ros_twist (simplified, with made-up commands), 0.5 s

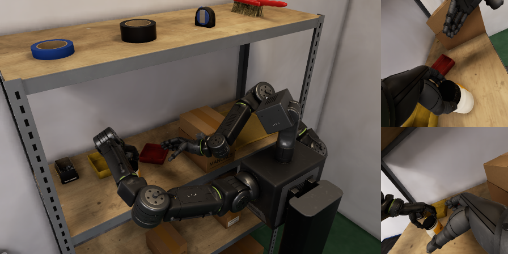R 346 307 156, 24 91 -34, 97 -25 0, 81, tips 13 -10 103, 18 89 104, 3 90 105, -11 90 102, -24 88 86. L 426 425 91, 0 0 -100, -54 84 0, 47, tips 14 -11 104, 18 -71 105, 3 -71 105, -10 -64 102, -23 -66 92. Camera -482 768 853, 70 -48 -53, -57 -82 0

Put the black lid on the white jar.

right_twist: {linear: {x: -0.001, y: 0.000, z: 0.000}, angular: {x: 0.00, y: 0.00, z: 0.00}}
right_gripper: {position: 0.081}
right_thumb: {thumb_x: 0.000, thumb_y: 0.000, thumb_z: 0.000}
right_index: {index_x: 0.000, index_y: 0.000, index_z: 0.000}
right_middle: {middle_x: 0.000, middle_y: 0.000, middle_z: 0.000}
right_ring: {ring_x: 0.000, ring_y: 0.000, ring_z: 0.000}
right_little: {little_x: 0.000, little_y: 0.000, little_z: 0.000}
left_twist: {linear: {x: -0.043, y: -0.030, z: 0.104}, angular: {x: 0.00, y: -0.01, z: 0.97}}
left_gripper: {position: 0.033}
left_thumb: {thumb_x: -0.002, thumb_y: 0.000, thumb_z: 0.000}
left_index: {index_x: 0.000, index_y: 0.000, index_z: 0.000}
left_middle: {middle_x: 0.000, middle_y: 0.000, middle_z: 0.000}
left_ring: {ring_x: 0.000, ring_y: 0.000, ring_z: 0.000}
left_little: {little_x: 0.000, little_y: 0.000, little_z: 0.000}
